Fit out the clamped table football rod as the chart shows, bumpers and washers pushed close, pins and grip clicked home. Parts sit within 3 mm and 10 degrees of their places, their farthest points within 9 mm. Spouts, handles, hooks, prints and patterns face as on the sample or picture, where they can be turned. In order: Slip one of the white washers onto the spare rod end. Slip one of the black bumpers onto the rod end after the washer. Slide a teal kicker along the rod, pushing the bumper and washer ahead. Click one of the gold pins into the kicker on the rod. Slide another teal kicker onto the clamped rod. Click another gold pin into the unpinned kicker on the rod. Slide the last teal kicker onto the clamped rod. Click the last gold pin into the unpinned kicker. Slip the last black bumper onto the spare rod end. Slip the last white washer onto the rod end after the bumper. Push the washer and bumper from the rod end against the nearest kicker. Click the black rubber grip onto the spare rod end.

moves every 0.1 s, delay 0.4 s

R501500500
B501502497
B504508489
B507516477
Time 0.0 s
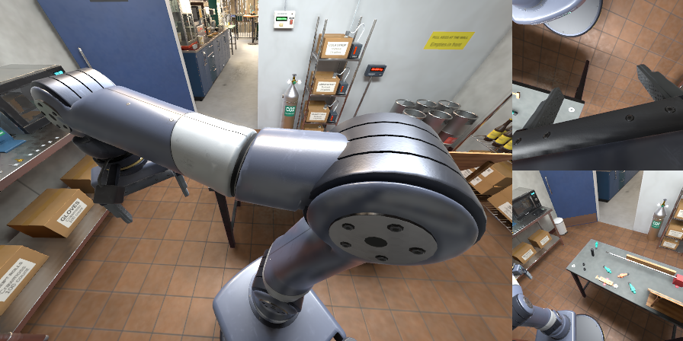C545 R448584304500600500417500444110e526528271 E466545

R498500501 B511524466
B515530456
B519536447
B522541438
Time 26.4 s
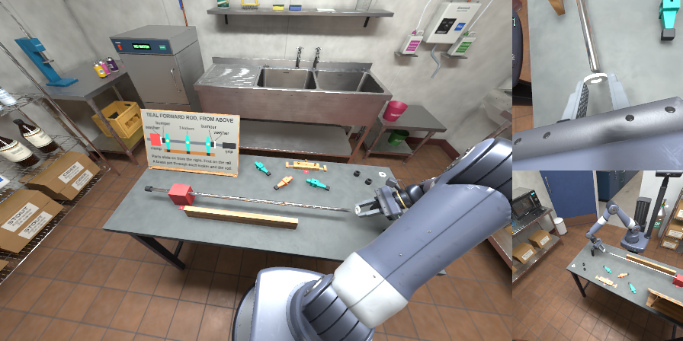C548 R602654330431571510513500599031e595551290 E508548

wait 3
R498499500
hold
R499500500
hold
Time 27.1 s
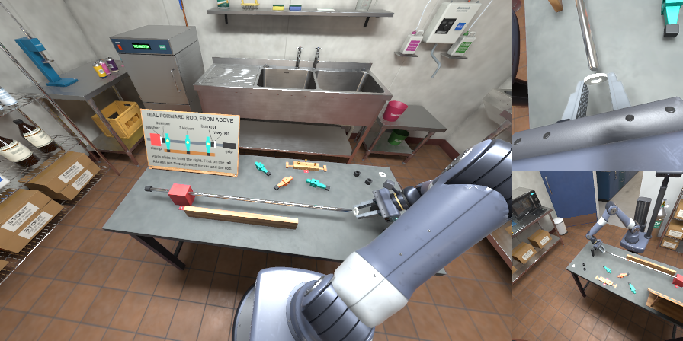C548 R602655330431572510513500599031e595551291 E508548

hold
R498499500
R496500500
R494500500
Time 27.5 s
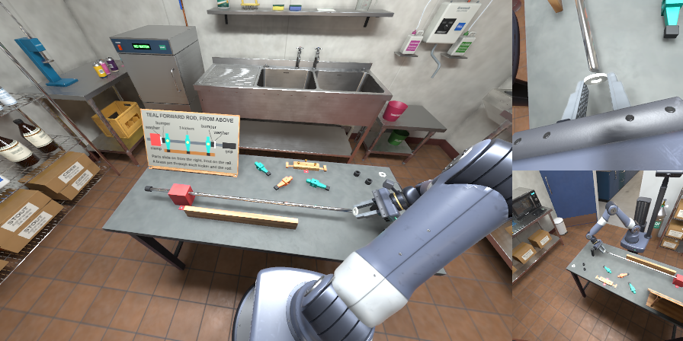C548 R602656331431572510513500599031e595551291 E508548

R493500500500501501500
R492500501
R491500501500500500500
R487500501
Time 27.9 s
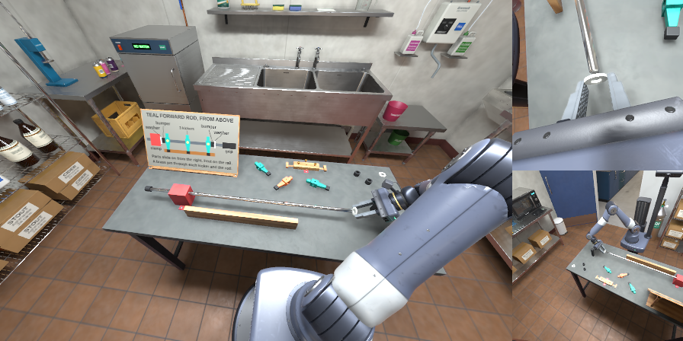C548 R600656331431572509513500599031e594551291 E508548

R485499501
R486499501
R491500501
R496500500
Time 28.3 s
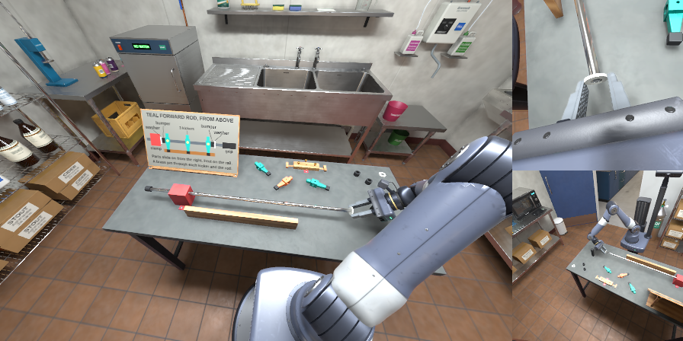C548 R596656332431571510514500599031e592550291 E508548

hold
hold
R499500500500500500515
hold
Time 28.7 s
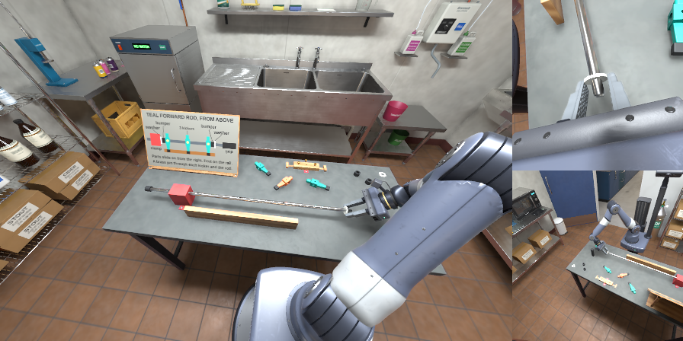C548 R592656332431571510514500599031e590548292 E508548

hold
R500499499
hold
R500495499
R500490500
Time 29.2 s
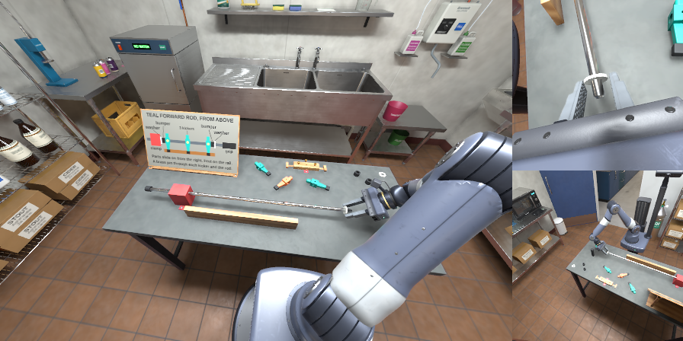C548 R592656332431571510514500599045e590548292 E508548

R503483503500500497500
R507480508499500492500
R514483516498500486500
R522489523497500480500
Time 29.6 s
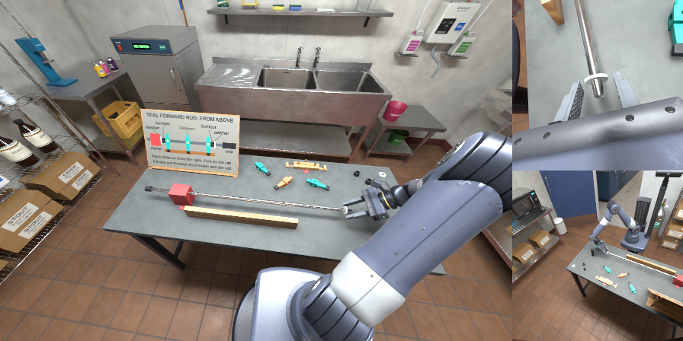C548 R592654332430571510514500599046e589547291 E508548

R528497529497500475500
R531505531497500473500
R533509533497500471500
R534510534497500471500
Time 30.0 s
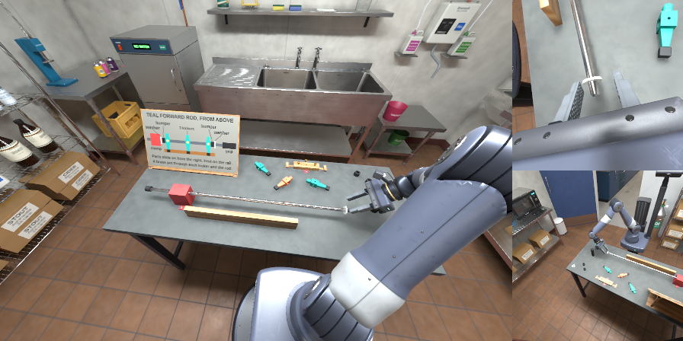C548 R597647337442581508514500599046e582543290 E508548

R534511534496500471500
R534511534496501471500
R534509534497500471500
R534508534497500470500
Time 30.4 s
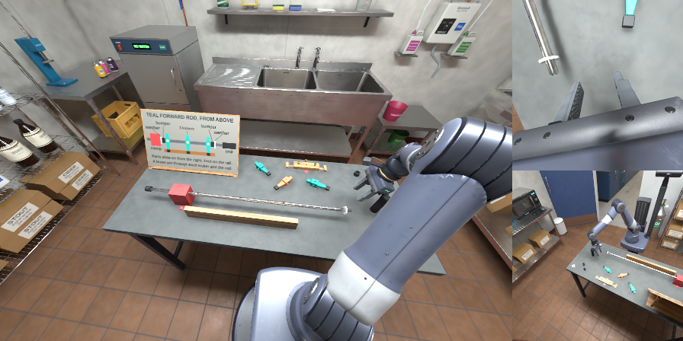C548 R611649351479598503513500599046e578544296 E508548

R532508532497500470500
R530509529497500471500
R524510521496500473500
R518512514497500475500
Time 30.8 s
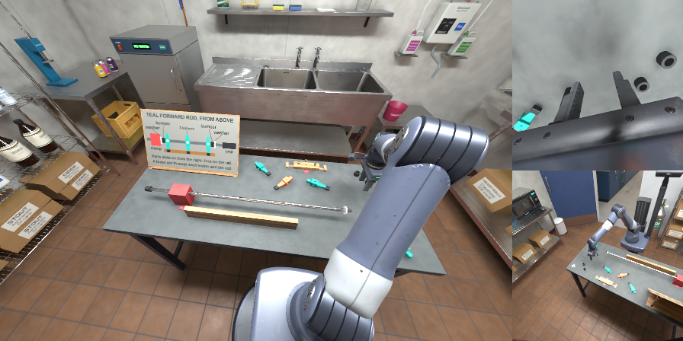C548 R626654366522598497514500599046e575551308 E508548

R510510507498500481500
R504507501499500489500
R502504498499500494500
R501501498
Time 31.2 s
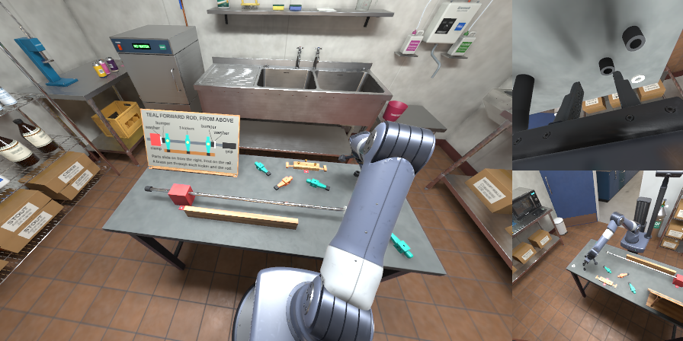C548 R637658377559581491514501599046e573562320 E508548

hold
hold
hold
hold
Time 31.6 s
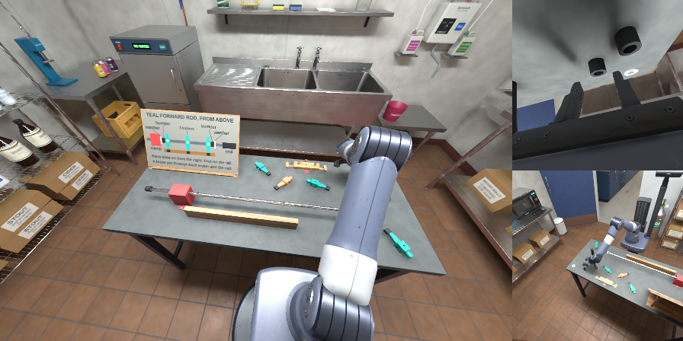C548 R639661378570571490514500599046e572565323 E508548

R500500498
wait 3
R503501499
R506505499
R509510500
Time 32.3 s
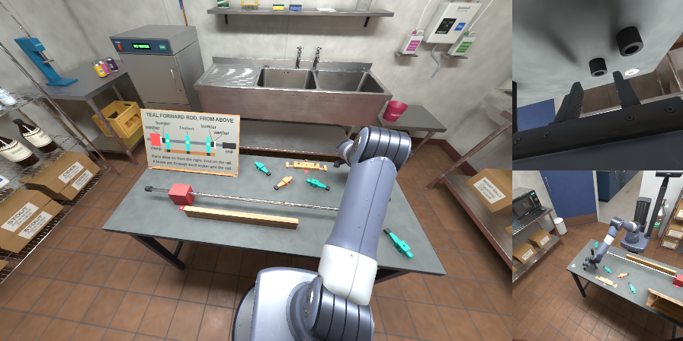C548 R639661378570571490514500599046e572565323 E508548

R511512500
R510512499
R507511498
R505507499
hold
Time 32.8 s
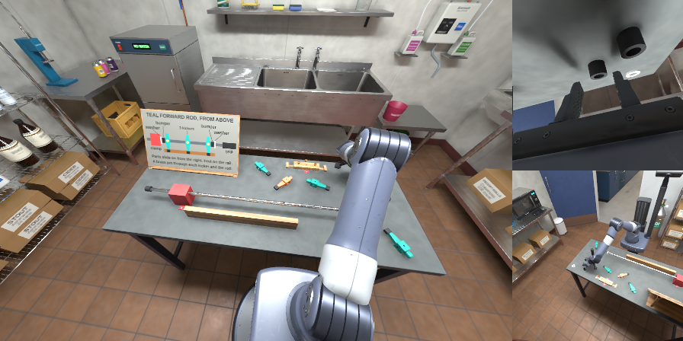C548 R642664378570571490514501599046e575569324 E508548

hold
R500499499500499500460
R500500499500499500460
R500500499500500500460
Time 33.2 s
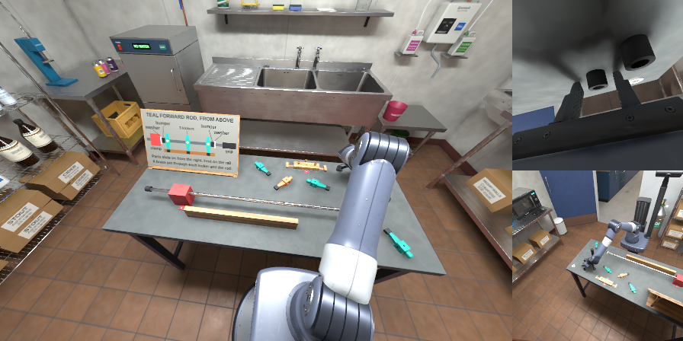C548 R645668378570571490514500599046e576571325 E508548

hold
hold
hold
hold
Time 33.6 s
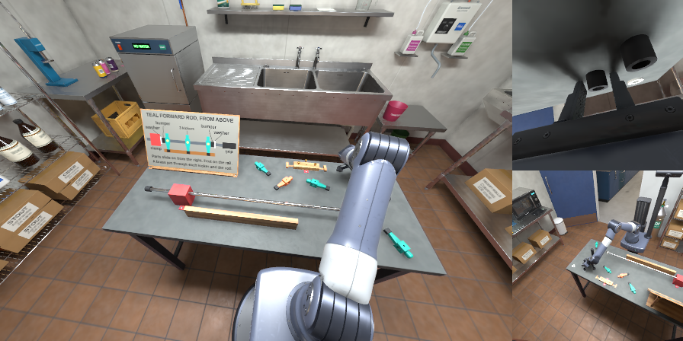C548 R645668378570571490513501599028e577571325 E508548

hold
R500495499
R499490498501500501500
R498483496501500503500
R496478493502500506500
R491475488504500512500
